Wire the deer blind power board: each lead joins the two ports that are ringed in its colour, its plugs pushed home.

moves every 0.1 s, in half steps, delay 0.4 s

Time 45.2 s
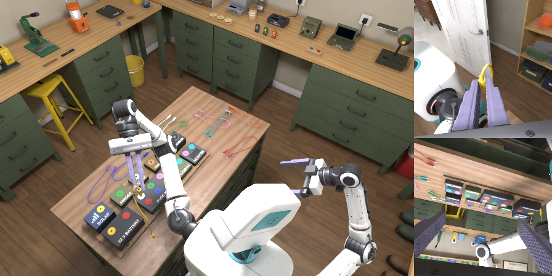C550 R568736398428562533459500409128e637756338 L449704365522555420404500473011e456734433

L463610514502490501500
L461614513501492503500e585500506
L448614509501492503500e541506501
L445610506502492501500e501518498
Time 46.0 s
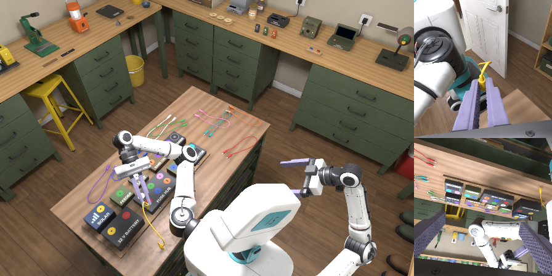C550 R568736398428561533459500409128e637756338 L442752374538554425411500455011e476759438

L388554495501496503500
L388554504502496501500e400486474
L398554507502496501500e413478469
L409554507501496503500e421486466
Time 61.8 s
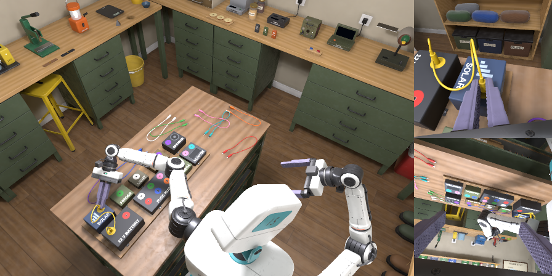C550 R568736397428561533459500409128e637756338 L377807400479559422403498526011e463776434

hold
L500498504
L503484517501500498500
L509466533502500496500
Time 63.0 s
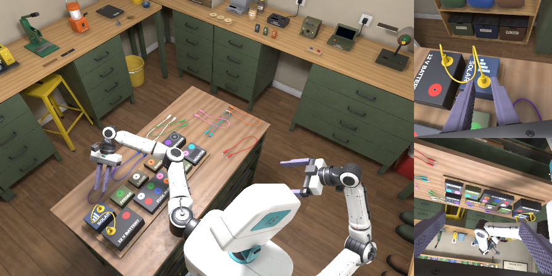C550 R568736398428562533459500409128e637756338 L380785412480574436404500529028e463761437

L508530574543510482500e499424478
L507560571543510482500e494458484
L505574566544510480500
L504580563545510479500
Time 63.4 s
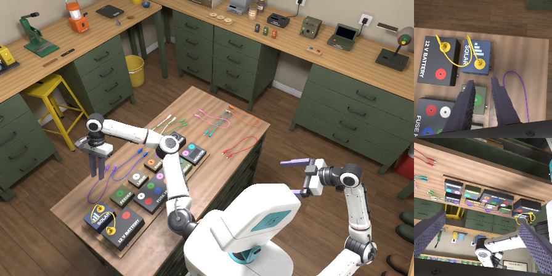C550 R568736398428561533459500409128e637756338 L381769419488594468407500537028e459737434

L506582560545510479500
L506582555543510478500
L505578548540508479500
L503570537535508481500
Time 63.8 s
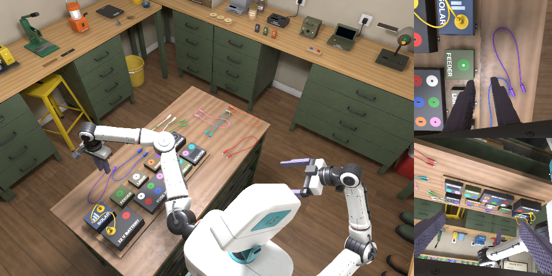C550 R568736398428561533459500409128e637756338 L383783435502600501410501544028e457726430

L502558525528506486500
L502544516520504489500
L501524507511502494500
hold
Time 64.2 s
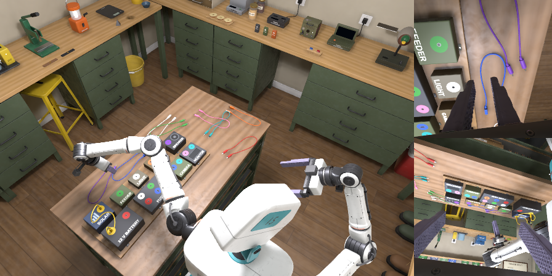C550 R568736398428561533459500409128e637756338 L384801446519593532414501550028e446725426

hold
hold
hold
hold
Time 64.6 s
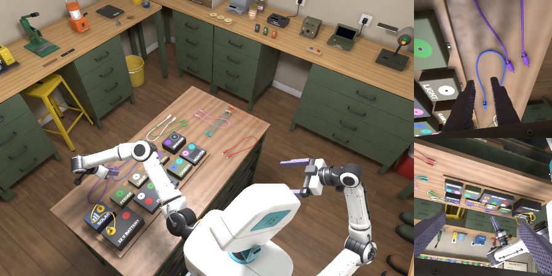C550 R568736398428561533459500409128e637756338 L384809449527586543415500553028e438728423

hold
L499500497
hold
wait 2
B504500500
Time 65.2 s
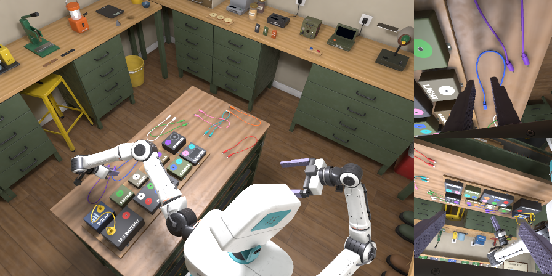C550 R568736398428561533459500409128e637756338 L384808449526587543415500553028e438728423

B514500500
B527500500
B541500500
B551500500
B556500500
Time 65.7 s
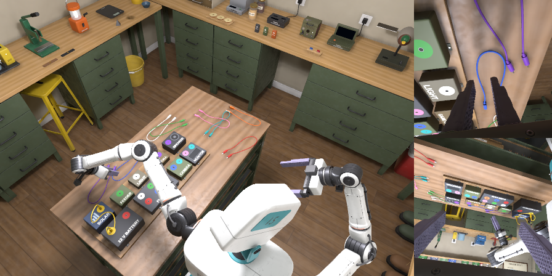C550 R568736398428562533459500409128e638756338 L384808449527586543415500553028e438728423

B558500500
B556500500
B550500500
B540500500
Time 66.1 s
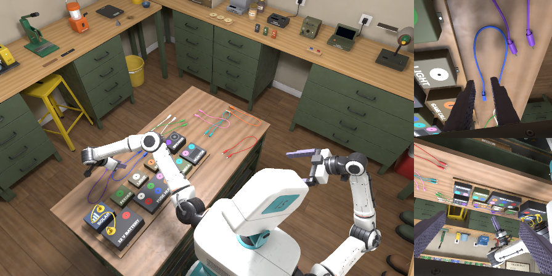C550 R578736412428562533459500409128e647756352 L394808463527586543415500553028e448728437

B528500500
B514500500
hold
hold
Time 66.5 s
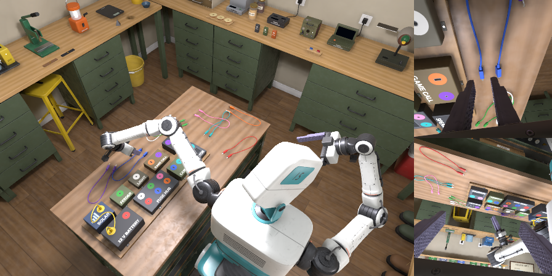C550 R593736432428561533459500409128e662756372 L408808484526587542415500553028e462728457

hold
hold
hold
hold
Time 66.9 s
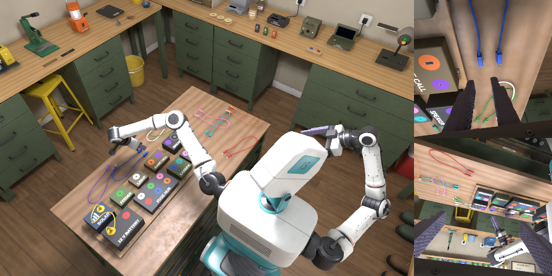C550 R597736439428561532459500409128e666756379 L413808490526587542415500553028e467728464

L500504500503500499497
L505526504515502491500
L509548509525502483500
L506558507528502482500
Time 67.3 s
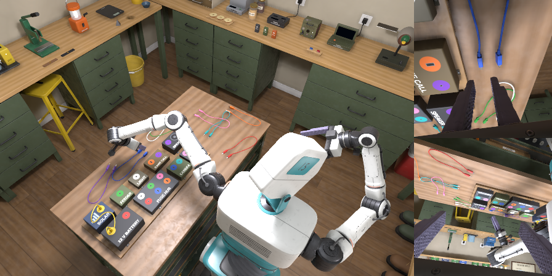C550 R597736438428561533459500409128e666756378 L413808489526587542415500553028e467728463

L503556503524502485500
L502548501515500491500
L500538500
L500528500
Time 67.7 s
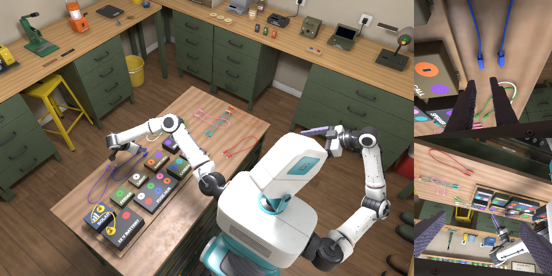C550 R597736438428561533459500409128e666756378 L414814490533580551416500554025e461731460

L500520500
hold
L500502500
L500502500500500500475
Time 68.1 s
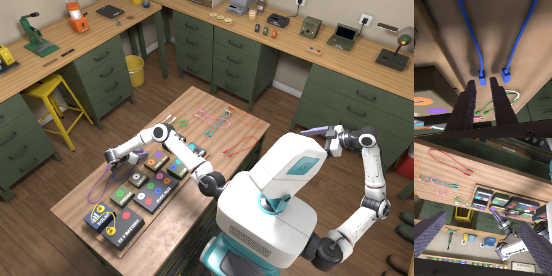C550 R597736438428561533459500409128e666756378 L414825491539570560416500555025e452739456

hold
hold
hold
hold
hold
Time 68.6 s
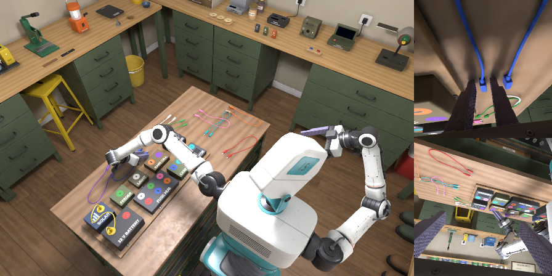C550 R597736438428561533459500409128e666756378 L414827491539570560416500554025e452740455

hold
hold
L503474497497498501500
L507448494495492502500
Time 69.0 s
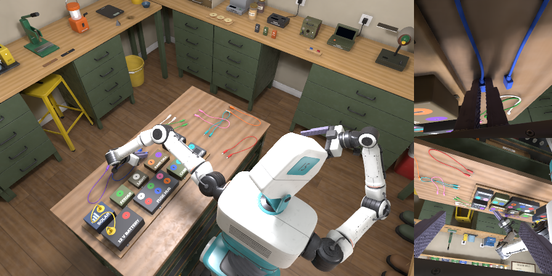C550 R597736438428561533459500409128e666756378 L414827491539570560416500555009e452740455

L508434493483476508500
L509434491472460514500
L510436492465454515500
L512436488462454511500
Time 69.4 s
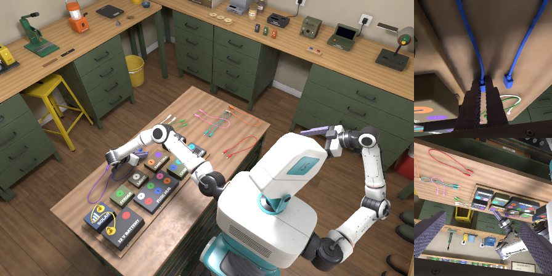C550 R596736438428562533459500409128e666756378 L414825491538571559416500554009e453738456

L514440480460454506500
L518450471459454503500
L522472455459456499500
L527496444458456496500
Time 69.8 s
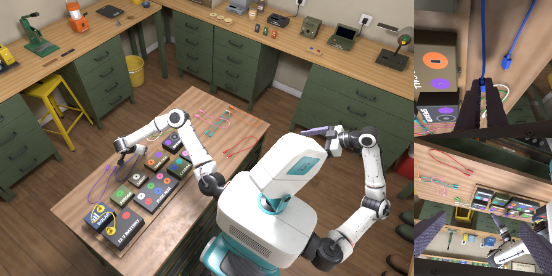C550 R597736438428562533459500409128e666756378 L416811489516584552404500529009e473723465

L528512438458456492500
L530520439459456488500
L537516442458458486500
L546504446458458481500
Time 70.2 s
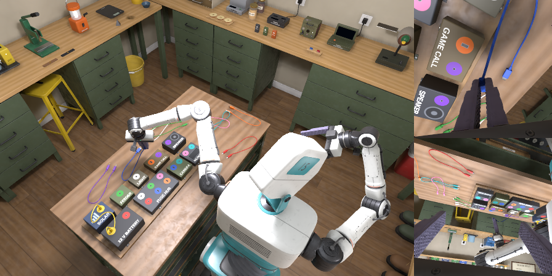C550 R597736438428562533459500409128e666756378 L421800482498597526400500494009e495721471

L555484457460458477500
L561470468461460474500
L566462481462462472500e476486494
L566462490466464469500e465460484
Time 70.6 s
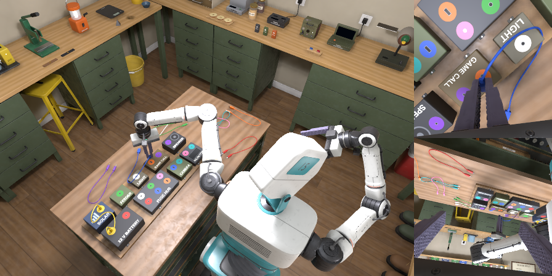C550 R597736438428562533459500409128e666756378 L428803468503600494408500462009e501730475

L565474492470466469500e458458481
L561490492474470471500e462470483
L548506495480478476500e466484487
L534514498487484481500e470500493
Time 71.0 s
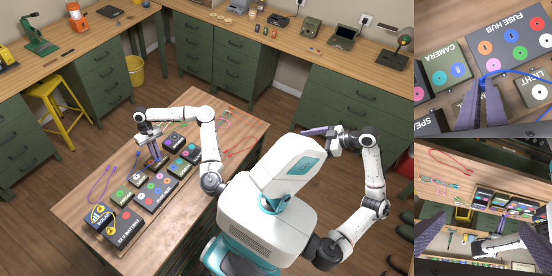C550 R597736438428562533459500409128e666756378 L441797461527591468424500435009e498733476

L517512497492492488500
L504504500
hold
L500500500
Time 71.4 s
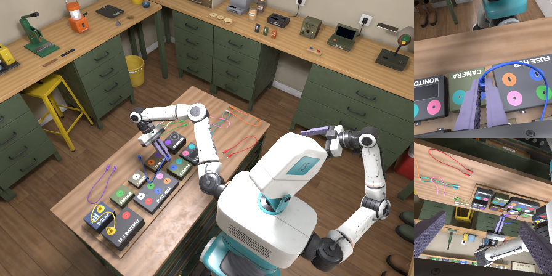C550 R597736438428561533459500409128e666756378 L454795460553575460440500420009e490726472

L500504500
L502522505
L505540509
L505546509498498499500
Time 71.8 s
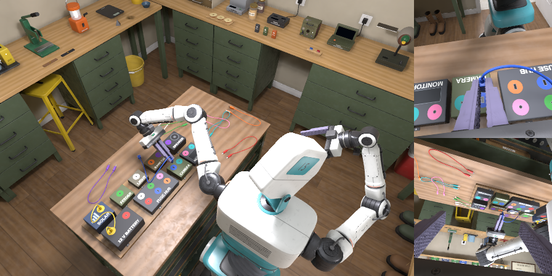C550 R597736438428561533459500409128e666756378 L456796459558571460443500418009e487727472

L503544508
L502536505
L501526503
L500518500
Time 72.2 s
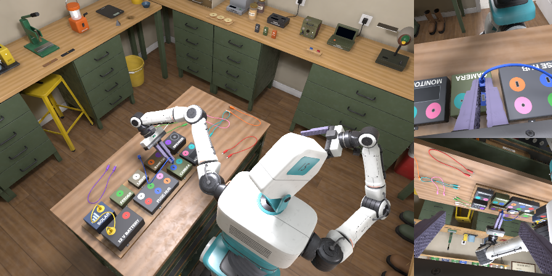C550 R597736438428561533459500409128e666756378 L457801460558571459443500418009e487729473

L500516500
L500516500e492500499
L498520499
L498526499
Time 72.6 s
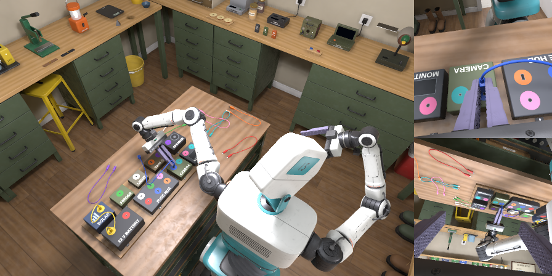C550 R597736438428562533459500409128e666756378 L457809461559570459443500417009e486733474

L498532499
L500526500
L497530501
L497538501
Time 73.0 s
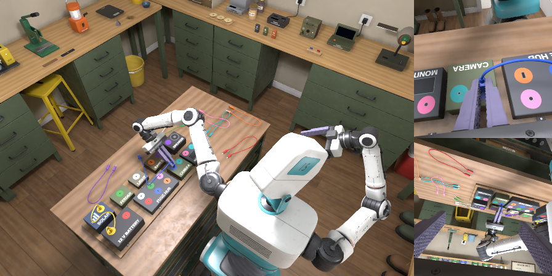C550 R597736438428561533459500409128e666756378 L457810462559569459443500418009e484734473

L497544501
hold
hold
hold
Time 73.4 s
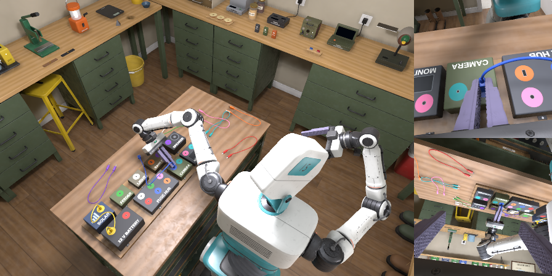C550 R597736438428561533459500409128e666756378 L457812462560569459443500418009e483735473

L497534501
L497532501
L498516499503500503500
L500502500501500503519
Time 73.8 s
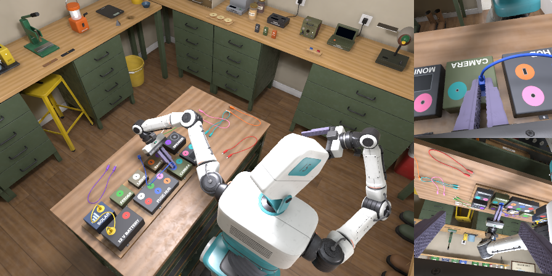C550 R597736438428561533459500409128e666756378 L457813462560568458443500418009e482737473

L500498500
hold
hold
L500498500
hold
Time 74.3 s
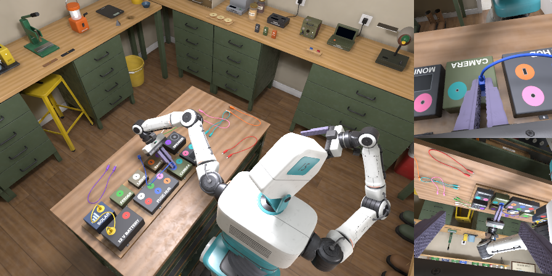C550 R597736438428562533459500409128e666756378 L457813462560568458443500418009e483736473

L497498501
L488484508
L475464517
L465442524506500507500
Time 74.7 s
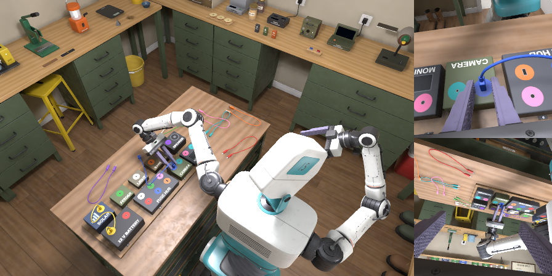C550 R597736438428562533459500409128e666756378 L457813462560569459443500418028e484736474

L462428525512500517500e511458490
L470424522522502530500e547438493
L477428516529504542500e582430493
L484426510532506545500
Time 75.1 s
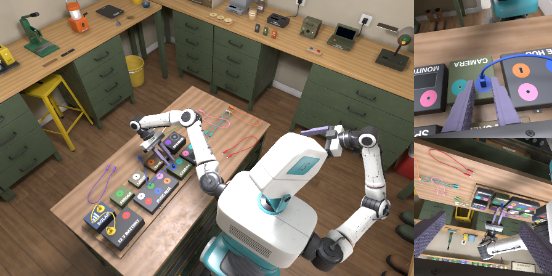C550 R597736438428562533459500409128e666756378 L453807464559570459443500418028e482735473

L485424509532508545500
L468434512533508543500
L450452519532510541500
L434488525531512538500e530480487
